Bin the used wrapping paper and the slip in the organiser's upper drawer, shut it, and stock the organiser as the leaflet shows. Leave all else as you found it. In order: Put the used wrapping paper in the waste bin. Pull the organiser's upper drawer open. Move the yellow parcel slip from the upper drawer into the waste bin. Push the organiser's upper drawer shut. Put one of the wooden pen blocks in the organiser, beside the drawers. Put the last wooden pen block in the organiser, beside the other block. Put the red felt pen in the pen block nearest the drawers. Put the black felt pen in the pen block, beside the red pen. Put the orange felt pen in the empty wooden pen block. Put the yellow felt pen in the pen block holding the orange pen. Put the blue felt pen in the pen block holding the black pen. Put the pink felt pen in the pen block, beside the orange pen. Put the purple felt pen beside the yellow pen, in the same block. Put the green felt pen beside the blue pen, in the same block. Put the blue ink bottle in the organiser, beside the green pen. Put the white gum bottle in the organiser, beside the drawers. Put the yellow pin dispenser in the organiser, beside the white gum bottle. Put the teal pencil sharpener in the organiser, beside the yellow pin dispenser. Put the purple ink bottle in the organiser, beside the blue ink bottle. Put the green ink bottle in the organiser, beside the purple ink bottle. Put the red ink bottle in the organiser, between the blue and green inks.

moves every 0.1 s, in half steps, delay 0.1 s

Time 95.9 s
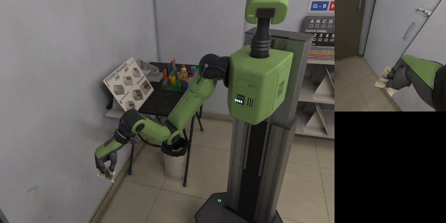C532 R434672427493598484401491486000t514539625i523548625m506549626r490543556e492674484

B500500413
R499500502500502500500 B500500412
B500500413
B500500412
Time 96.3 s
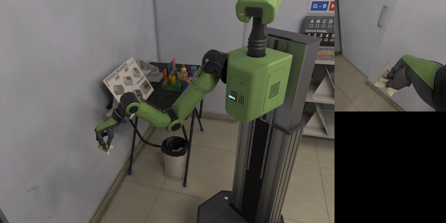C532 R425672467489598486401491512000t514539625i523548625m506549626r490543556e495674507

B500500413
B500500414
B500500417
B500500419
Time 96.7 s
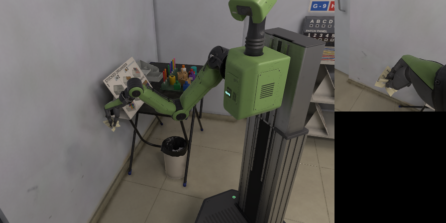C532 R426672508486598489407491537000t514539625i523548625m506549626r490543556e504674529

B500500422
B500500425
R498498499 B500500430
B500500434
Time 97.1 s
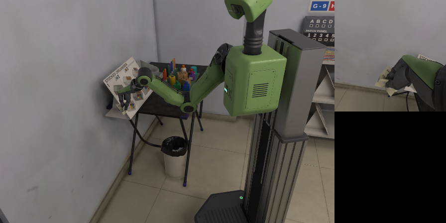C532 R436672543484598492418491556000t514539625i523548625m506549626r490543556e517674546

B500500439
R501500498 B500500445
B500500451
B500500457
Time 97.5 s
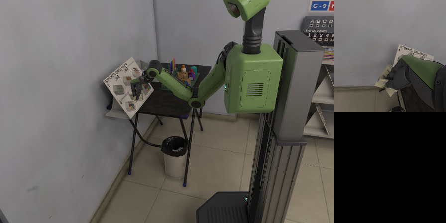C532 R448672567483598495429491570000t514539625i523548625m506549626r490543556e529674557

B500500463
B500500469
R498500499 B500500476
B500500483
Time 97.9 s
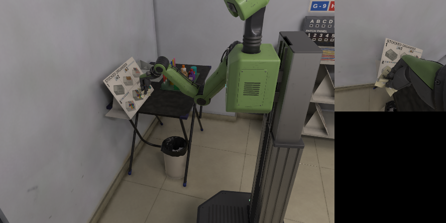C532 R458672581482598497436491577000t514539625i523548625m506549626r490543556e538674563

R498500499500498500500 B500500491
hold
hold
R500500500500500500500
R500502500
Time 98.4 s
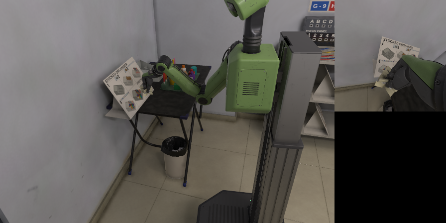C532 R460672584482598497438491578000t514539625i523548625m506549626r490543556e541674564

R500510500e500510500
R500520500e500522500
R500530500e500530500
R500536500e500536500
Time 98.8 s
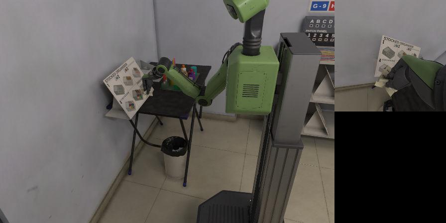C532 R460675584482598497438491578000t514539625i523548625m506549626r490543556e541677564

R500544500e501542498
R500550500e506546499
R500550500e506544499
R500544500e503542500
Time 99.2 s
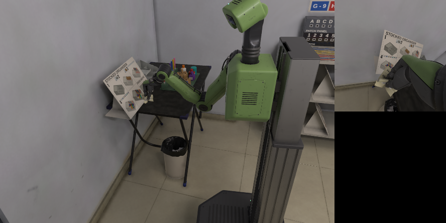C532 R460685584482598497438491578000t514539625i523548625m506549626r490543556e541685564

R500540500e500542500
R500540500e499542502
R500540500e500542500
R500538500e500540500
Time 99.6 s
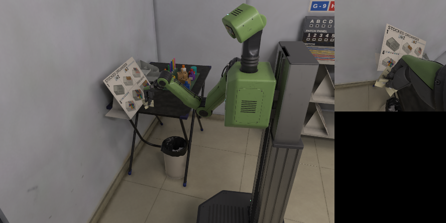C532 R460694584482598497438491578000t514539625i523548625m506549626r490543556e542694564

R500538500e500540500
R500542500e500542500
R500542500e500542500
R500540500e500542500
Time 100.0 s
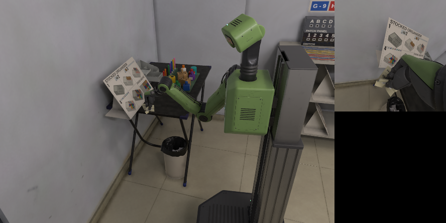C532 R460703584482598497438491578000t514539625i523548625m506549626r490543556e542703564

R501542498e500542500
R501542498e500542500
R500544500e500542500
R500540500e500542500
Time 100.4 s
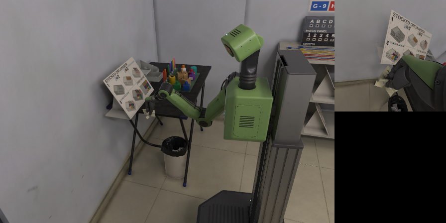C532 R460711584482598497438491578000t514539625i523548625m506549626r490543556e542712564

R500538500e497540500
R500540500e500542500
R500544500e500542500
R500544500e500542500
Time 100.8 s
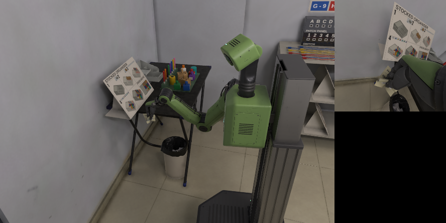C532 R460720584482598497438491578000t514539625i523548625m506549626r490543556e542720564

R500540500e500542500
R500542500e500542500
R500542500e500542500
R500542500e500542500
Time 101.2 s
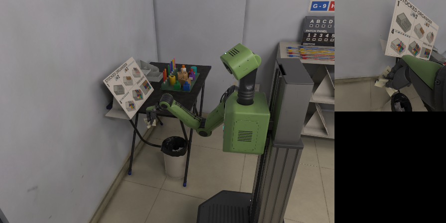C532 R460729584482598497438491578000t514539625i523548625m506549626r490543556e542729564

R500538500e497540500
R500540500e497542500
R500538500e497542500
R500532500e494540501
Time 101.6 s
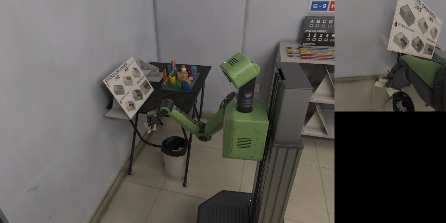C532 R460738584482598497438491578000t514539625i523548625m506549626r490543556e542738564

R500522500e494528501
R501514498e497516500
hold
R500502500
